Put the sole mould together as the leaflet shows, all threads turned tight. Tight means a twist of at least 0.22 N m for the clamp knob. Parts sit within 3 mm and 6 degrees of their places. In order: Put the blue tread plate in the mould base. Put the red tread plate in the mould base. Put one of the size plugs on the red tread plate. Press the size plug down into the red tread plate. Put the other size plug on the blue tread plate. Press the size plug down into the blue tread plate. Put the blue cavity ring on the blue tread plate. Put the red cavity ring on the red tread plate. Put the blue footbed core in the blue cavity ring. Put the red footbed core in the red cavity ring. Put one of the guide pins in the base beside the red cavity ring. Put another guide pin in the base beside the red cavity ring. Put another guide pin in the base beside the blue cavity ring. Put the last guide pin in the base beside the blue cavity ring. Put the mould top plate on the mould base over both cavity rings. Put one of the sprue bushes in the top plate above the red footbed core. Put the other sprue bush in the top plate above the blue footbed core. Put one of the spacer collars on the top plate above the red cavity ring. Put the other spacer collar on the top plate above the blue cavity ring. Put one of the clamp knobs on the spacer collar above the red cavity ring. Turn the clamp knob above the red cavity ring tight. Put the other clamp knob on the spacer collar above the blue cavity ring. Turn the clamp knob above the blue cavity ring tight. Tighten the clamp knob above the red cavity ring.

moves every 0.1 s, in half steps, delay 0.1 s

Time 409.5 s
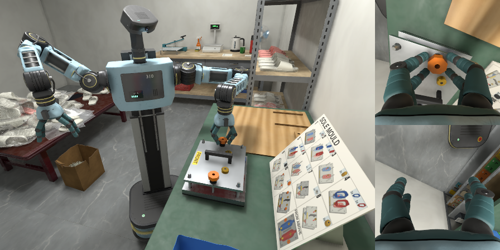C528 R366599424500600500597500524111t519434631i519566631m481566631r481434631e329523487 L535621440500600500599500513031t518524631i519477631m481476631r481524631e565571510

L498498501500422500500
hold
hold
L500500503500496500500
hold
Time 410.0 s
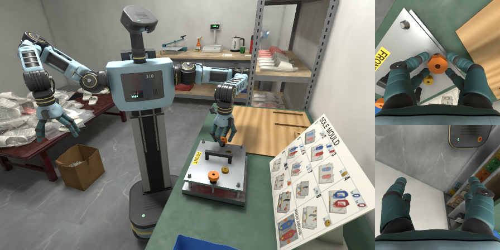C528 R366599424500600500597500524111t519434631i519566631m481566631r481434631e329523487 L535621440500600500584500554031t518524631i519477631m481476631r481524631e565572510

hold
L501498502500506500500t500495500i500505500m500504500r500494500
L501498502500512500500
L500498500500516500500i500505500m500504500r500494500
L498500501500514500500t500495500i500505500m500504500r500494500
L498500501500514500500t500498500i500505500m500504500r500494500
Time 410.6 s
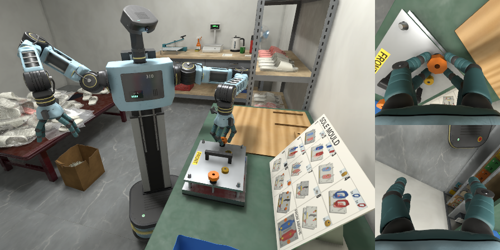C528 R366599424500600500597500524111t519434631i519566631m481566631r481434631e329523487 L535621440500600501586500550023t518519631i519481631m481479631r481519631e565572510

L500500503500512500500t500501500i500500499m500504500r500499499
L498500501500512500500t500499500i500502499m500500501r500497499
L498500501500520500500t500491497i500514495m500511496r500486494
L500500503500552500500t500484494i500524490m500520491r500476489
L500498503500588500500t500484494i500524490m500522490r500475489
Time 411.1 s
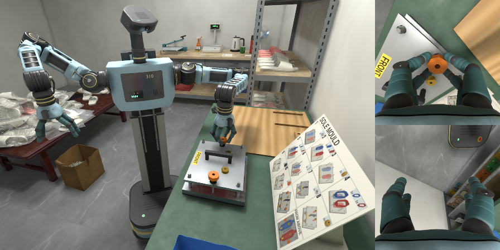C528 R366600424500600500597500524111t519434631i519566631m481566631r481434631e329523487 L535621440500600501591500542020t518518631i519482631m481482631r481517631e565572510

L498498501500618500500m500519491
L498498501500632500500i500525488m500520490r500476488
L498498501498636501500t500485493i500528486m500523488r500473486
L500498503498638501500t500483492i500530484m500526486r500470484
L500498503500638500500i500531483m500527486r500469483e501494502
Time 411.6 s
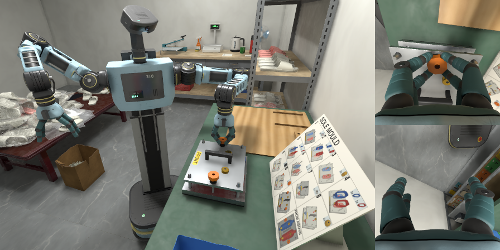C528 R367599424500600500597500524111t519434631i519566631m481566631r481434631e329523487 L535622440500600501596500471014t519514630i519484631m481485630r481515631e565572509

L500498503500638500500
L500498503500638500500
L500498503501638502500
L500498503501638502500
L500498503501638502500
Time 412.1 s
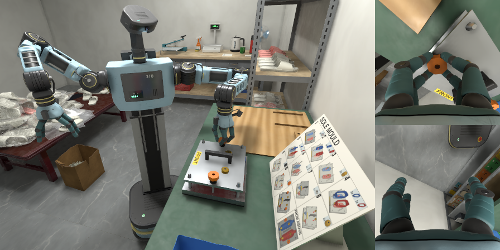C528 R366600424500600500597500524111t519434631i519566631m481566631r481434631e329523487 L535622440500600501542501409013t519513629i519484631m481486630r481515631e565571510

L500498503498638501500
L500498503498638501500
L500498503498638501500
L501498502501634502500
L501498502501610502500
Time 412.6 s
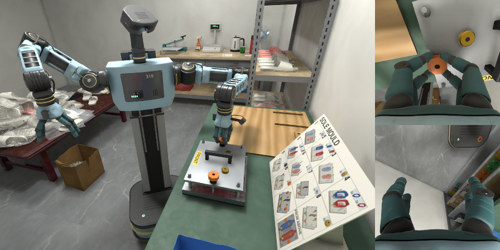C528 R366600424500600500597500524111t519434631i519566631m481566631r481434631e329523487 L535622440500600501443501418013t520513629i519484631m481486630r481515631e565572510

L501498502500582500500
L501498502500560500500
L501498502500548500500
L501498502500544500500
L501498502500544500500
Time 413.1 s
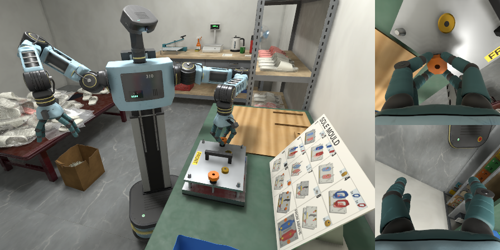C528 R366600424500600500597500524111t519434631i519566631m481566631r481434631e329523487 L535622440501600501407501463013t520513629i519484631m481486630r481515631e565572510

L501498502500544500500e501494502
L501498502501544502500
L500496500501544502500
L500496500500542500500
L498498501500544500500
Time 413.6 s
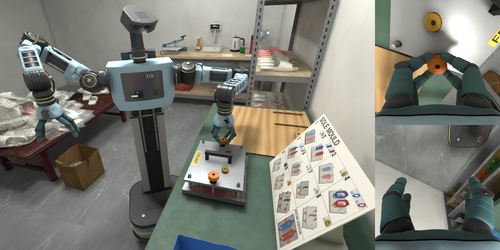C528 R366600424500600500597500524111t519434631i519566631m481566631r481434631e329523487 L535622440500600501400500492013t520513629i519484631m481486630r481515631e565571510

L498498501500544500500t498485493i501531482m501526485r501469482
L500498500500544500500i501531483m501526485r501469482
L500496500500542500500i501531483m501526485r501469482
L500496503500536500500i501531483m501526485r501469482
L500496503500528500500i501531483m501526486r501469482
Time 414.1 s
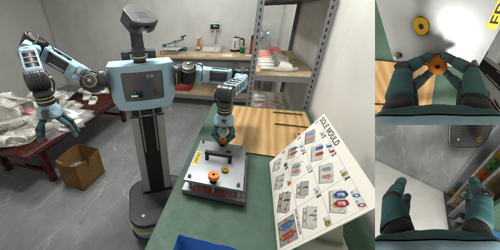C528 R367599424500600500597500524111t519434631i519566631m481566631r481434631e329523487 L535622440500600501402500521013t519513629i519484631m481486630r481515631e565571510

L500498503500520500500i501531483m502526486r501469482
L498498501500518500500i502531482m502526485r502469482
L498496501500516500500i502531482m502526485r502469482
L498496501500516500500i502531483m502526485r502469482
L498496501500516500500i502531483m502526485r502469482
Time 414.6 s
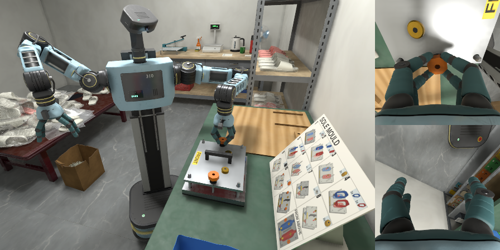C528 R367599424500600500597500524111t519434631i519566631m481566631r481434631e329523487 L535622440500600501406500535013t519513629i519484631m481486630r481515631e565571510

L498496501500516500500i502531483m502526485r502469482
L498496501500516500500i502531483m502526485r502469482
L498496501500516500500i502531483m502526485r502469482
L498496501500516500500i502531483m502526486r502468482
L498496501500516500500i502531483m502526486r502468482
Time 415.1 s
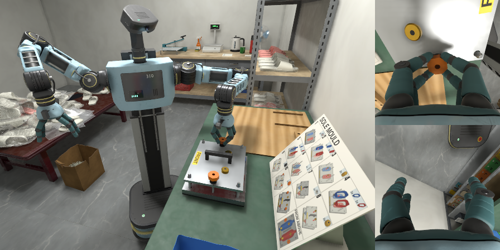C528 R367599424500600500597500524111t519434631i519566631m481566631r481434631e329523487 L535622440500600501410500544013t519513629i519484631m481486630r481515631e565571510

L498496501500516500500i502531483m502526486r502468482
L498496501500516500500i502531483m502526486r502468482
L498496501500518500500t498485494i502531483m502526486r502468482
L498496501500518500500i502531483m502526486r502468482
L498496501500518500500i502531483m502526486r502468482
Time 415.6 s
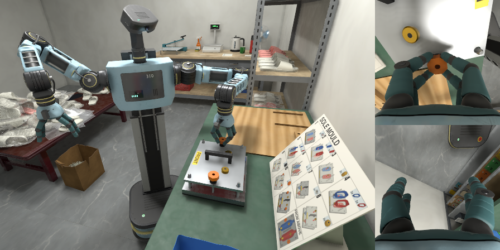C528 R367599424500600500597500524111t519434631i519566631m481566631r481434631e329523487 L535622440500600501415500552013t519513629i519484631m481486630r481515631e565571510

L498498501500516500500i502531483m502526486r502468482
L498498501500516500500i502531482m502526485r502468482
L498498501500516500500i502531482m502526485r502468482
L498496501500518500500i502531482m502526485r502468481
L498496501500518500500i502531483m502526486r502468482
